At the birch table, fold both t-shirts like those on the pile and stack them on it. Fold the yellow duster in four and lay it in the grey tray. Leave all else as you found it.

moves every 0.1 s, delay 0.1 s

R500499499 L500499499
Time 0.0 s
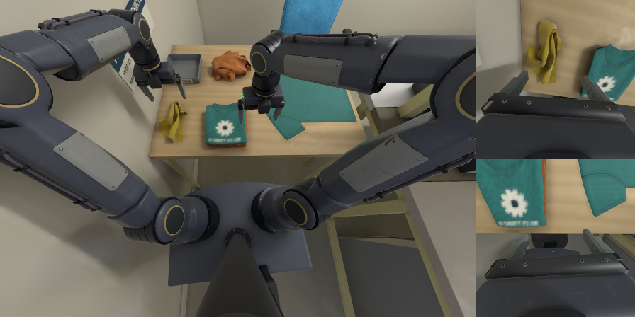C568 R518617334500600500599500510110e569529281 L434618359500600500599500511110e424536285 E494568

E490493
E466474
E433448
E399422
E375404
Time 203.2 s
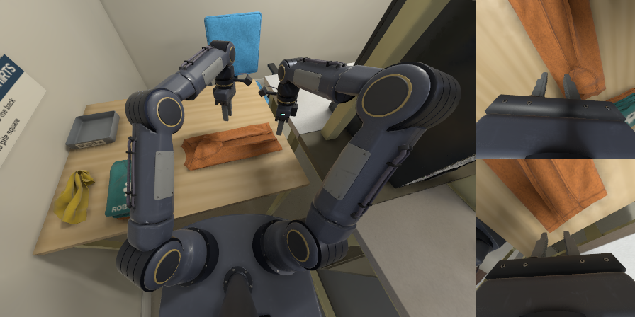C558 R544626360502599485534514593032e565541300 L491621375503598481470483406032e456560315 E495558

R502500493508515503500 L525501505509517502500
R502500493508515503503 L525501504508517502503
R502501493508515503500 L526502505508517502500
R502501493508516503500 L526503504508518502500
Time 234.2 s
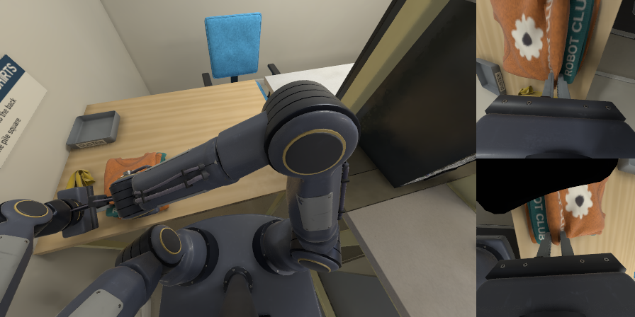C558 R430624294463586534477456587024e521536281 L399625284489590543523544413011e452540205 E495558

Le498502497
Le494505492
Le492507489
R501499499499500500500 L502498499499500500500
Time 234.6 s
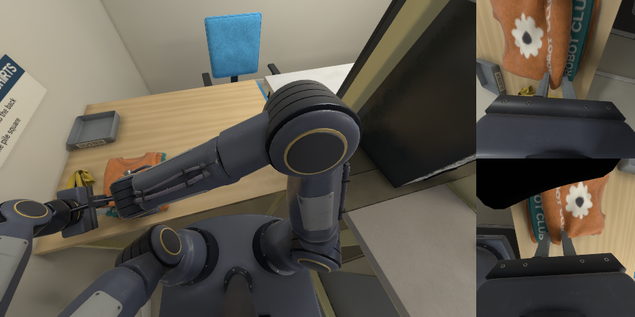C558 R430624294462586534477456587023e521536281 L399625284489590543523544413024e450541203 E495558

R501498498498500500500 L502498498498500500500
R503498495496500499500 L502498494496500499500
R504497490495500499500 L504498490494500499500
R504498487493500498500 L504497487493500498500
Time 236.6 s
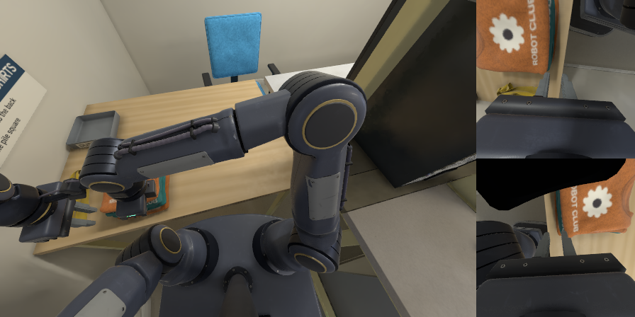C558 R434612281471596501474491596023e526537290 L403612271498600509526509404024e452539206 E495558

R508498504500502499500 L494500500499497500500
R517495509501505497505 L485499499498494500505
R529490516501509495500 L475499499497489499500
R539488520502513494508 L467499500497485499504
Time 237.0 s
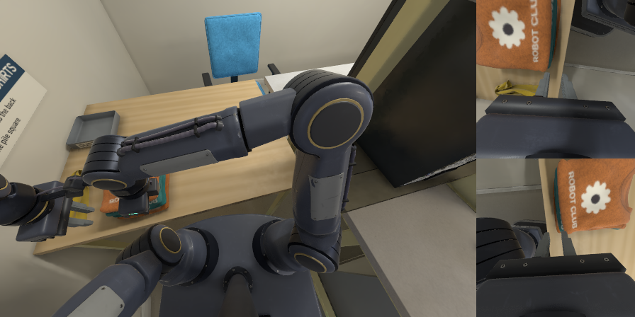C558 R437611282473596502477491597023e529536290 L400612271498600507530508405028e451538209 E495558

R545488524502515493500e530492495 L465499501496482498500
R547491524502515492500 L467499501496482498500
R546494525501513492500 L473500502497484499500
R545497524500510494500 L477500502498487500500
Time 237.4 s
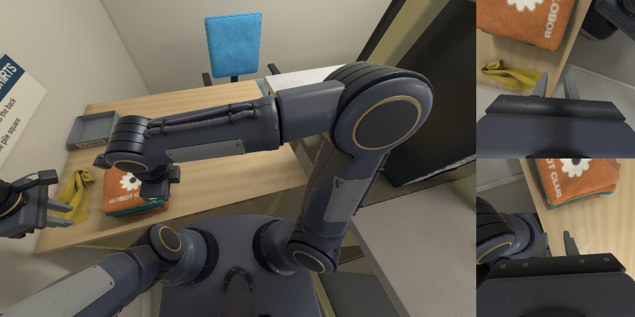C558 R454607292483598509496490599031e540533287 L386612271500600502551501414032e442533221 E495558

R546499525498507496500 L480501503499489501500
R545500525497506497503 L482504504500490501503
R545500525497506497500 L483507504500490501500
R544500525498506497504 L483509504500490500504
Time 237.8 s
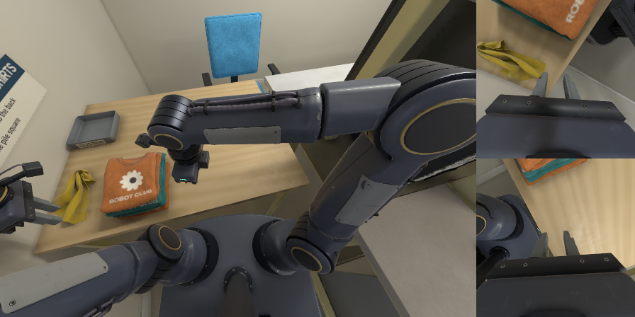C558 R472606302491599509507492599031e553532285 L377613273500600500565500424032e437531228 E495558

R544501525498505498500 L484510503500490500500
R543501524497505498500 L486511504500491501500
R544501525497506497500 L488513504500491501500
R544502525497506497500 L489515505501491500500
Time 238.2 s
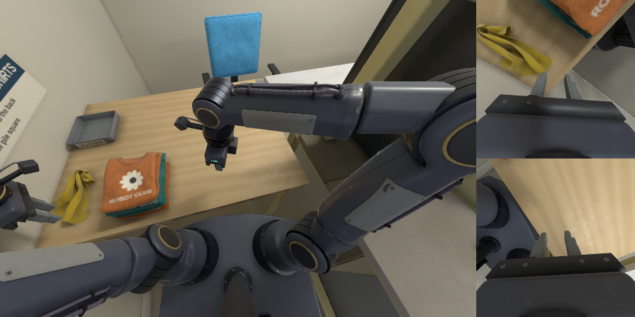C558 R490606313494600505514495599035e564532280 L370618274500600500575500434036e431531235 E495558

R543503525497506497503 L491517505501490500500
R544504525497506497500 L493518505500490500503
R538503521498505498500 L496516504500492501500
R528502515499503498500 L498512503500494501500
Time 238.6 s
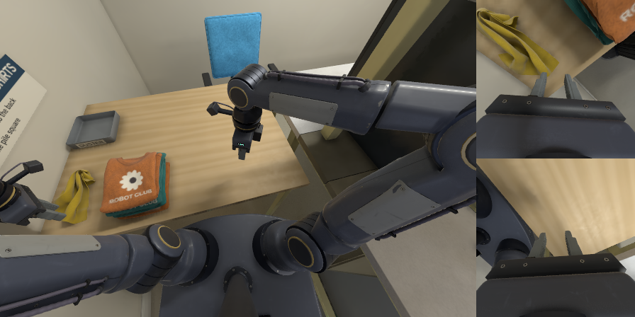C558 R507608323498600501523499597038e570532277 L365625277500600500584500445036e426531241 E495558

R515501508 L500507501
R506501503500501499500 L500502500500499500500
hold
hold
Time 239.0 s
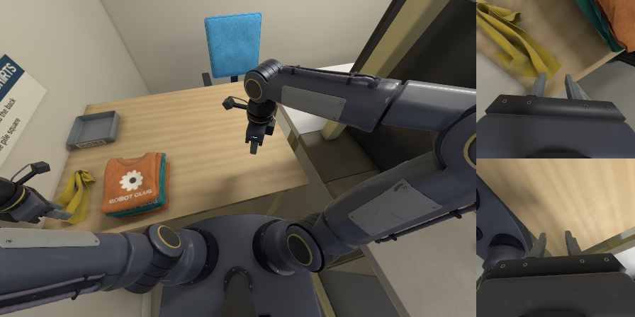C558 R515608328500600500526500597038e572532276 L365628278500600500587500450039e424532243 E495558

hold
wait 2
L502504499500502500500
L503509499500505500497
L503515500500508500500
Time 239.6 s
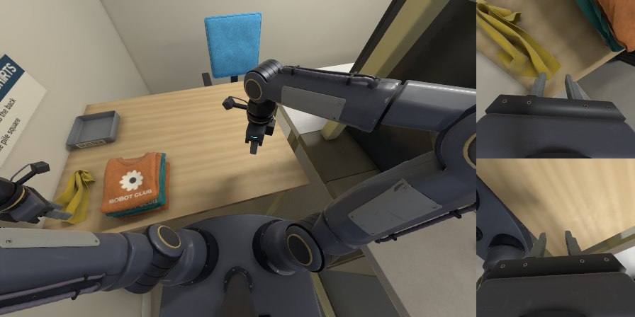C558 R515609328500600500526500597038e572532277 L365630277500600500585500448039e423532243 E495558

L504519500500511500500
L504521499500512500500
L503521499501511500500
L502521499501507500500
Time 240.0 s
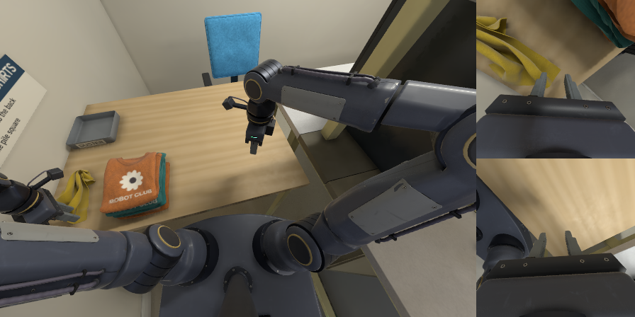C558 R515609328500600500526500597038e572532276 L366636278500600500578500437036e421532246 E495558

L501520499500504500500
L501516499
L500511500
hold
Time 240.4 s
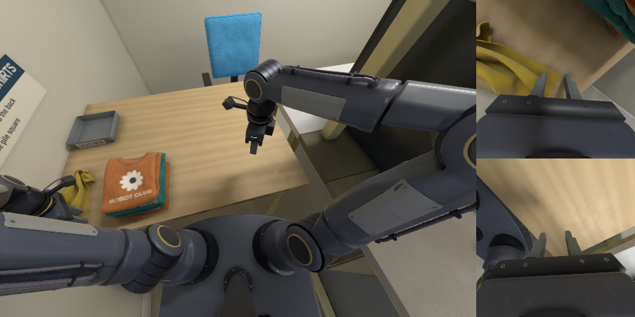C558 R515609328500600500526500597038e572532276 L366645277500600500573500432036e418534250 E495558

L501501499
hold
L501501499500500500500
hold
L501501500500500500494
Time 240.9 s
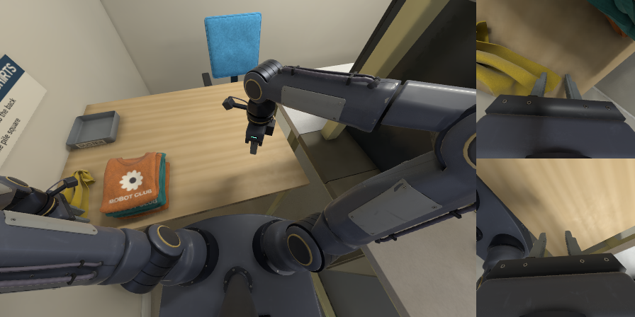C558 R515609328500600500526500597038e572532277 L366646278499600500573501432036e417534250 E495558

L500501500
L499501501500500500489
L499501502
L499501502499500499494
L498501502
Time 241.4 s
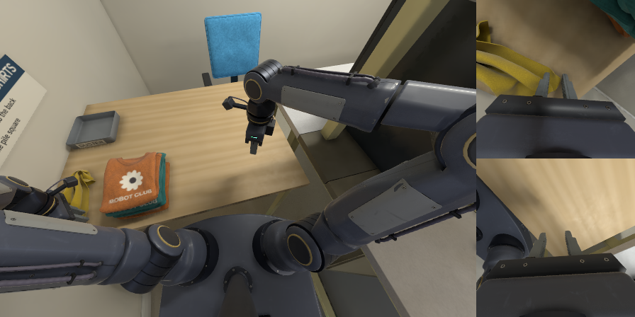C558 R515609328500600500526500597038e571532277 L366646278499600500573501432024e417534250 E495558

L499501501500500499496
L498501502
L498501502500500500493
L497501503500500500493
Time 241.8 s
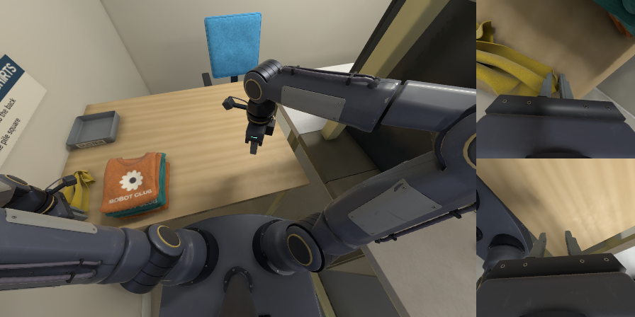C558 R515609328500600500526500597038e571532277 L365646279500600500573500432014e416534251 E495558

L498501502500500500495
L499501502
hold
hold
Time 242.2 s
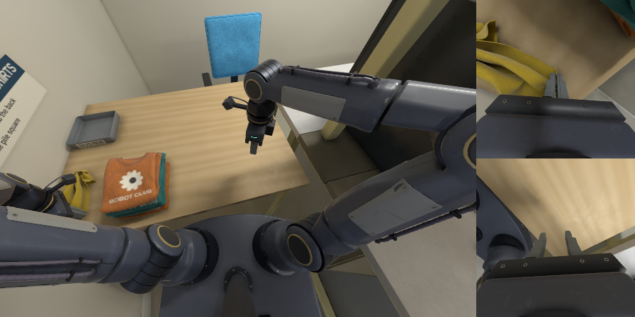C558 R515609328500600500526500597038e572532277 L364646280500600500573500432002e415535252 E495558

L500501500
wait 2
L500491501501500501500
L499479502502500502500
L498464504504500504500
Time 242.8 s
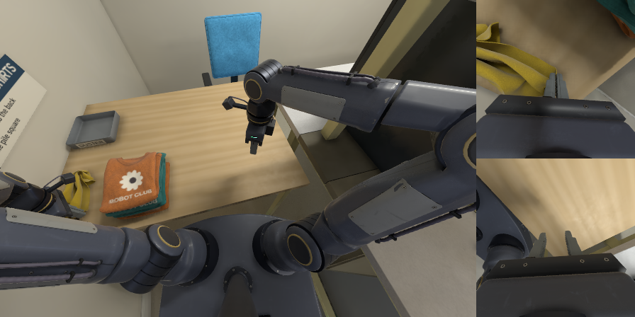C558 R515609328500600500526500597038e572532276 L364644280499600501573502432002e416534251 E495558

L497455506506500506500
L496450508507500508500
L494451510508500509500
L493452512509500509500
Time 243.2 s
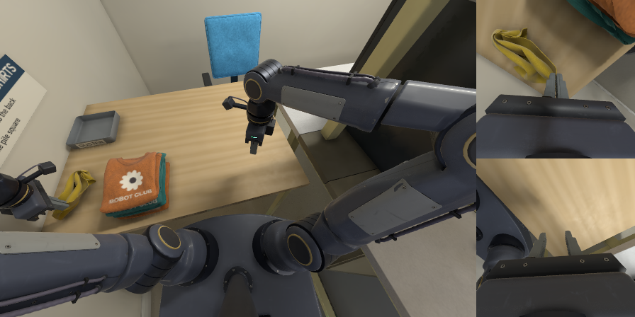C558 R515608328500600500526500597038e572532277 L362626283489599509572514432002e425531241 E495558

L493452513510500509500
L494453514510500510500
L494452515510500510500e517500484
L495452516510500511500
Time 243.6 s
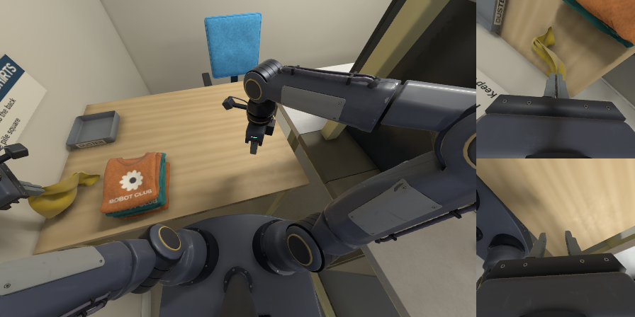C558 R515608328500600500526500597038e572532277 L359606289476594522569533435002e433531232 E495558

L496452516511499511500
L497453517511500511500
L496452518511500512500
L496451519511500512500
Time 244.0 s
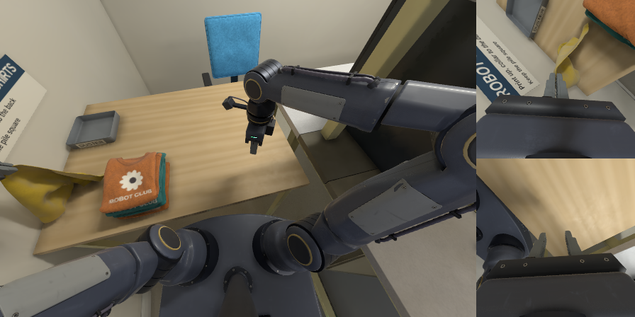C558 R515608328500600500526500597038e572532277 L357586296462585535562552442002e439531226 E495558

L496451519511500512500
L497451519511501511500
L497451519511501511500
L498452519511501511500
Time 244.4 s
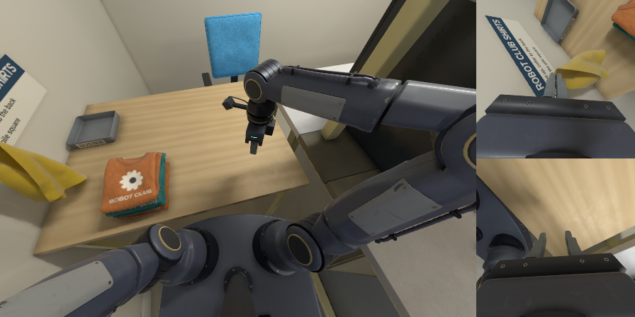C558 R515608328500600500526500597038e572532277 L355566304449572548552569451002e441532222 E495558

L499453519510501510500
L501453520509501510500e501498504
L503452521510501510500
L503454521510501510500
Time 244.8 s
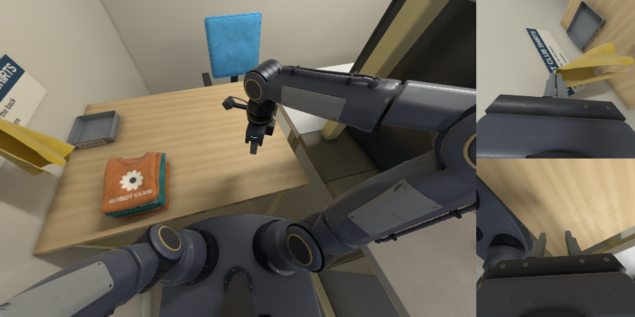C558 R515609328500600500526500597038e572532277 L355547313441557557541582460002e441532223 E495558

L504455520509501509500
L503463517507501508500
L503474512506501506500
L501486505
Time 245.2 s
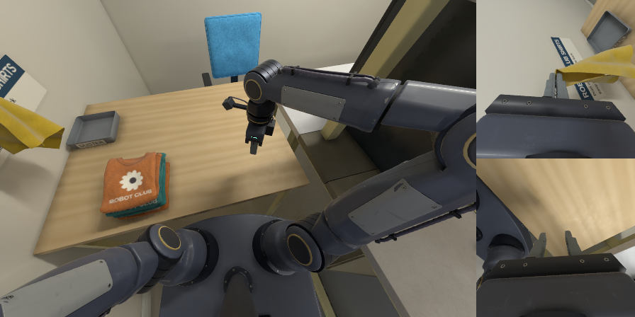C558 R515609328500600500526500597038e571532276 L356531320436543563530590469002e440531225 E495558

L501495501
hold
hold
hold
